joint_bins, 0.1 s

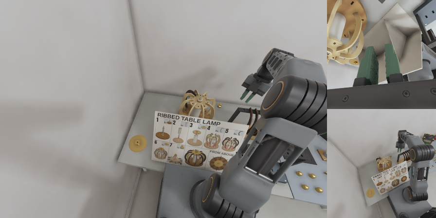R joints 21 26 82 5 86 17, 491 -146 292, -20 17 -96, -63 -78 -1, 15. Torso joints 476. Base. Camera 14 179 737, 61 10 -79, 17 -99 0

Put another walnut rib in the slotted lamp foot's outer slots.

133 130 132 119 123 97 39 128 128 128 128
